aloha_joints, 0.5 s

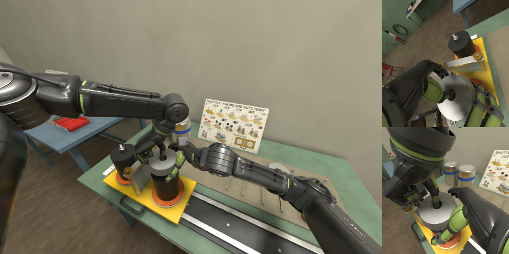R joints 59 25 -62 125 36 -72 97, 427 81 246, -1 70 -71, 100 6 4, 96, tips 15 -24 116, 21 118 117, 4 118 119, -13 119 115, -28 114 95. L joints 121 19 -115 99 111 -106 160, 425 133 263, -7 -8 -99, 4 -100 7, 34, tips 17 -22 124, 24 -72 126, 7 -71 125, -10 -43 56, -22 -42 51. Torso joints 399. Base. Head 0 34. Camera 112 0 620, 82 0 -57, 0 -100 0
[2.112, 0.324, -2.008, 1.721, 1.936, -1.844, 2.793, 0.35, 0.017, -0.022, 0.124, 0.024, -0.072, 0.126, 0.007, -0.071, 0.125, -0.010, -0.043, 0.056, -0.022, -0.042, 0.051, 1.035, 0.434, -1.082, 2.175, 0.622, -1.261, 1.701, 1.00, 0.015, -0.024, 0.116, 0.021, 0.118, 0.117, 0.004, 0.118, 0.119, -0.013, 0.119, 0.115, -0.028, 0.114, 0.095, 0.399, 0.000, 0.000, 0.000, 0.001, 0.600]

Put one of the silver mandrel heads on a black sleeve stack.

[2.114, 0.330, -2.004, 1.724, 1.936, -1.843, 2.792, 0.20, 0.020, -0.057, 0.111, 0.022, -0.052, 0.120, 0.006, -0.054, 0.118, -0.010, -0.043, 0.056, -0.022, -0.042, 0.051, 1.041, 0.378, -1.099, 2.149, 0.590, -1.283, 1.716, 1.00, 0.014, -0.024, 0.116, 0.021, 0.118, 0.117, 0.004, 0.118, 0.118, -0.013, 0.119, 0.115, -0.029, 0.115, 0.094, 0.399, 0.000, 0.000, 0.000, 0.003, 0.600]
